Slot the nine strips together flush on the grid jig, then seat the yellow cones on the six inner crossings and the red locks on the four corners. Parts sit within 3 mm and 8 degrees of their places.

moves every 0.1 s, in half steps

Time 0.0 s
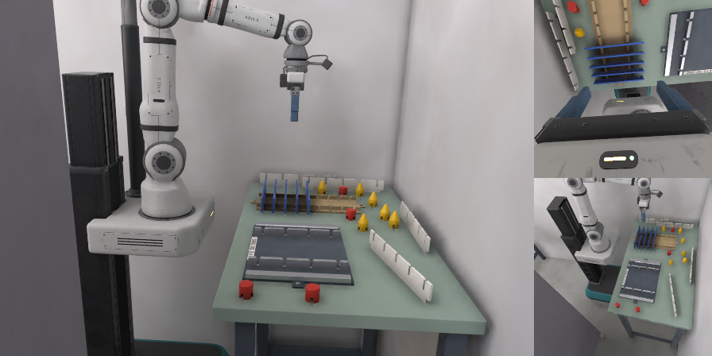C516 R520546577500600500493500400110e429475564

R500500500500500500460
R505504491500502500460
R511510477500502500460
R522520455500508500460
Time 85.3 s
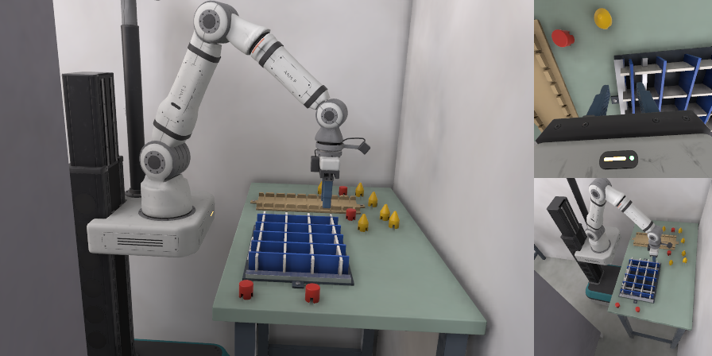C516 R539594528500600500494500400044e470485551

R618506520
R601512517
R567520512
R535522507
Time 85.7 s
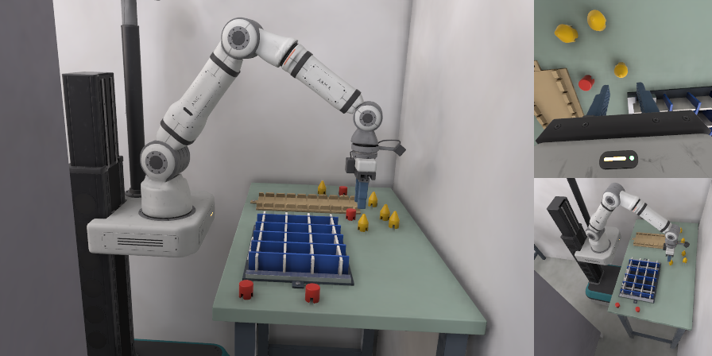C516 R563596532499600501494500400044e485493551

R512514503
hold
R500502500
hold
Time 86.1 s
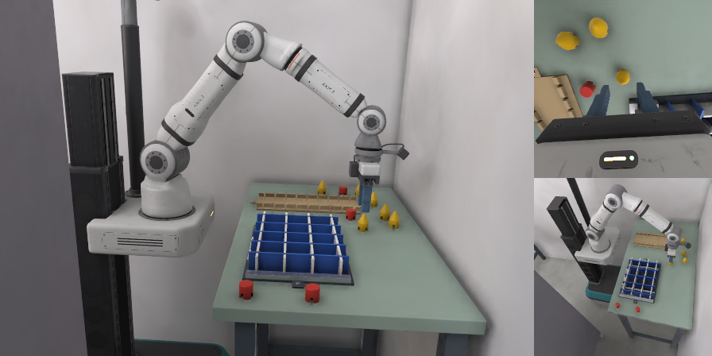C516 R565598533500600501494501400044e487495551

R500502500
R501512498500502500500
R503528499
R503540499
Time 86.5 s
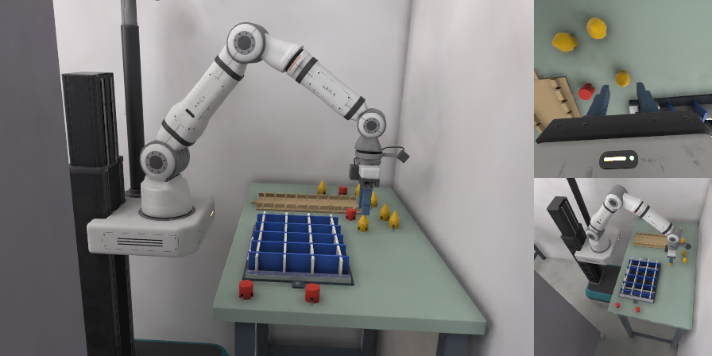C516 R566601533500600501493501400044e488496550

R502542501
R500538500
R500530500
R500516500
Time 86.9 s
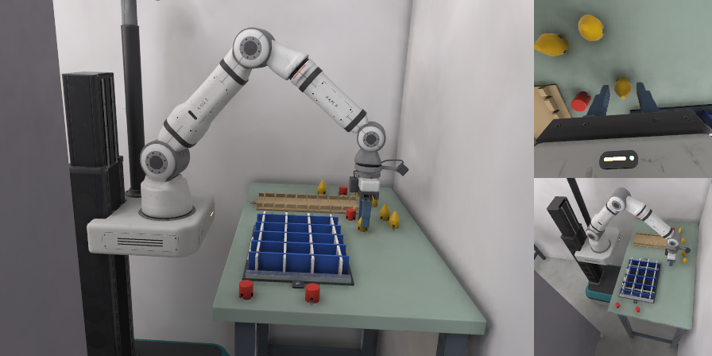C516 R566609533500600501493501400044e492499550

hold
hold
hold
R500500500500500500460
R500500500500500500460
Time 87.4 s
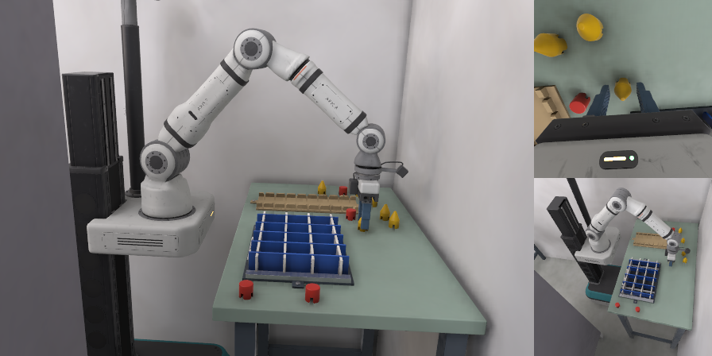C516 R566610533500600501493501400040e492499550

R500500500500500500460
R500498500500500500465
hold
hold
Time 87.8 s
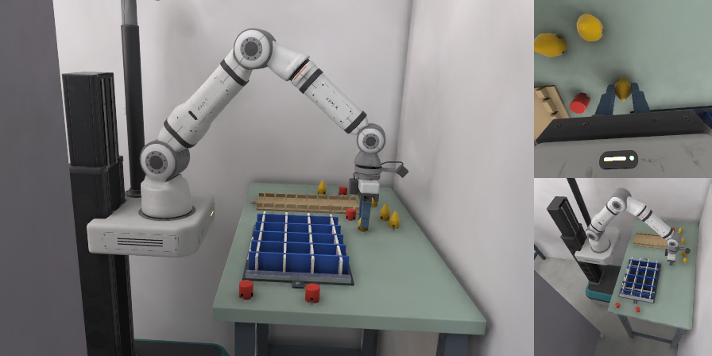C516 R566610533500600501493501400027e492499550

R500490500
R498472499
R489450491500504500500
R475428476500512500500
